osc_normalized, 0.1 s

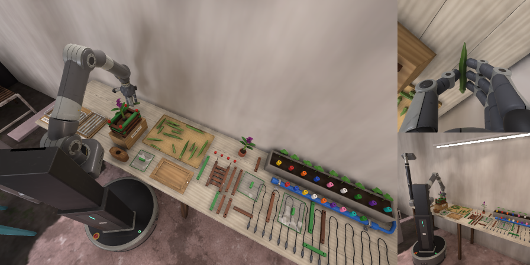R 629 -167 106, 0 0 -100, 98 18 0, 11, tips 0 -19 176, 30 14 178, 0 15 178, -30 16 178. Base. Camera -421 -517 1139, 57 -11 -81, -10 -99 6

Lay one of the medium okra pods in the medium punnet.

[0.030, 0.172, 0.000, -0.002, -0.006, 0.087, 1.00, 0.000, 0.000, 0.000, 0.000, 0.000, 0.000, 0.000, 0.000, 0.000, 0.000, 0.000, 0.000, 0.000, 0.000, 0.000]
